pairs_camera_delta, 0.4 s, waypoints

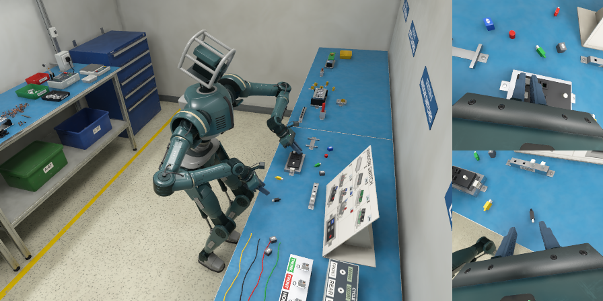R 174 173 1474, 65 51 56, 25 56 -79, 47. L 391 2 1732, 68 71 21, -35 56 -75, 11. Base. Camera 1101, -6 -81 -59

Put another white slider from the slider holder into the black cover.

R: position x=+24 y=-6 z=-1 rotation rx=+0.4 ry=+4.2 rz=+1.8 grip=-27 | L: grip=+15 | base forward=+0 left=+0 turn_left=+0.0
